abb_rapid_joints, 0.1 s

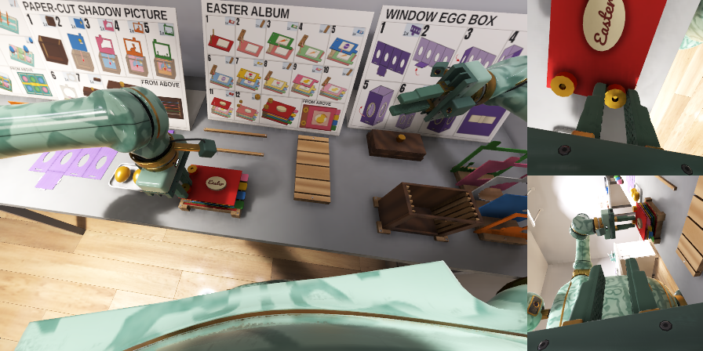R joints 46 71 -39 83 -55 105 -45, 452 -327 200, -4 99 -12, 14 -12 -98, 24. L joints 92 42 -92 128 113 -106 -164, 386 142 76, 1 0 -100, -97 24 -1, 21. Torso joints 261. Base. Head -7 60. Camera 164 -9 479, 49 -6 -87, -13 -99 0
T_ROB_R: MoveAbsJ [45.5,71.4,-39.0,83.4,-54.8,104.9,-45.0], vmax, fine, tool0;
T_ROB_R: g_MoveTo 24.2;
T_ROB_L: MoveAbsJ [92.4,41.7,-92.3,127.6,113.4,-106.1,-164.3], vmax, fine, tool0;
T_ROB_L: g_MoveTo 21.5;
Set_torso [261.4];
Set_base [0.0,0.0,0.0];
Set_head [-7.4,60.1];

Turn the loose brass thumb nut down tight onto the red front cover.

T_ROB_R: MoveAbsJ [45.6,71.3,-39.0,83.4,-54.9,104.9,-44.9], vmax, fine, tool0;
T_ROB_L: MoveAbsJ [92.0,41.6,-92.4,127.4,112.9,-105.9,-164.3], vmax, fine, tool0;
T_ROB_L: g_MoveTo 0.5;
Set_base [0.1,-0.1,0.0];
Set_head [-7.5,60.0];
